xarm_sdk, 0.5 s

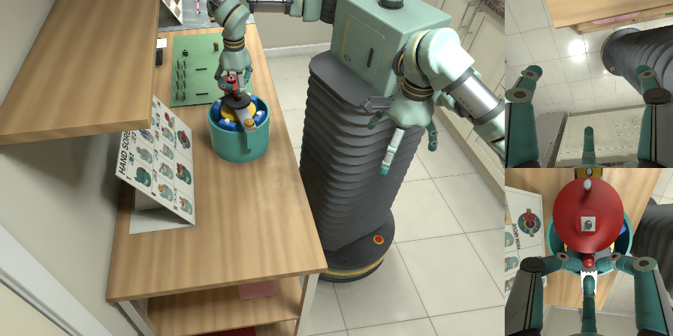R 448 -136 1098, 1 0 -100, -77 64 -1, 23, tips 0 -19 132, 17 9 132, -17 10 132. L 276 346 1188, 0 0 -100, 1 -100 0, 142, tips 0 82 147, 71 -41 147, -71 -41 147. Base. Camera 823 716 1780, -29 -59 -75, -88 47 -3
right.set_servo_cartesian([448.2, -136.2, 1097.8, -179.6, 0.1, -129.5])
right.set_gripper_position(136)
right.move_thumb(0.0, -19.4, 132.1)
right.move_index(16.8, 9.5, 132.3)
right.move_middle(-16.8, 9.8, 131.9)
left.set_servo_cartesian([276.1, 346.3, 1188.4, 179.9, 0.2, 0.4])
left.set_gripper_position(850)
left.move_thumb(0.0, 82.1, 146.8)
left.move_index(71.1, -41.2, 146.5)
left.move_middle(-71.3, -41.1, 146.7)
base.move(0.0, 0.0, 0.0)

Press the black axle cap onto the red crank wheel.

right.set_servo_cartesian([417.8, -202.1, 1129.0, -179.5, 0.0, -131.1])
right.set_gripper_position(171)
right.move_thumb(0.0, -22.8, 132.5)
right.move_index(19.3, 11.5, 132.7)
right.move_middle(-19.3, 11.5, 132.9)
left.set_servo_cartesian([275.9, 346.4, 1188.4, 179.9, 0.1, 0.4])
left.move_thumb(0.0, 82.2, 147.0)
left.move_index(71.1, -41.1, 146.6)
left.move_middle(-71.2, -41.0, 146.8)
base.move(-0.1, -0.2, 0.0)
